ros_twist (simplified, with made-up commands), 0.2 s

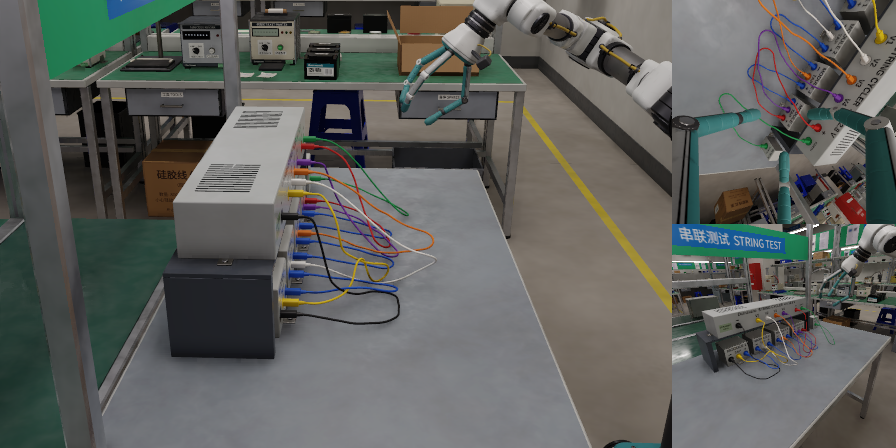R 585 -349 1064, 59 -1 -81, 81 0 59, 71, tips 0 -42 197, 36 21 197, -36 21 197. Base. Camera 683 1183 1460, 4 -92 -40, -100 -4 0

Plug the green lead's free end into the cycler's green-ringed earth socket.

twist: {linear: {x: -0.058, y: 0.032, z: 0.014}, angular: {x: 0.00, y: 0.00, z: 0.00}}
gripper: {position: 0.070}
thumb: {thumb_x: 0.000, thumb_y: 0.000, thumb_z: 0.000}
index: {index_x: 0.000, index_y: 0.000, index_z: 0.000}
middle: {middle_x: 0.000, middle_y: 0.000, middle_z: 0.000}
cmd_vel: {linear: {x: 0.000, y: 0.000}, angular: {z: 0.00}}
